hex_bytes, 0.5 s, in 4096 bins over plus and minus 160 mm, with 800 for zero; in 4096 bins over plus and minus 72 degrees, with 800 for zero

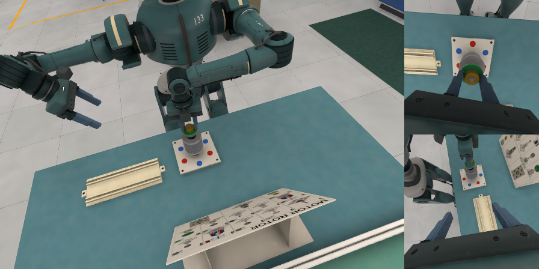R -368 438 446, 49 86 14, 29 -1 -96, 91. L -113 597 499, 0 100 0, 99 0 12, 38. Base. Camera 1591, -9 79 61, 99 11 0

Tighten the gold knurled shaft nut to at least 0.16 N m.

8008008008008008002D37FF8008057FF7FA195A84800800800
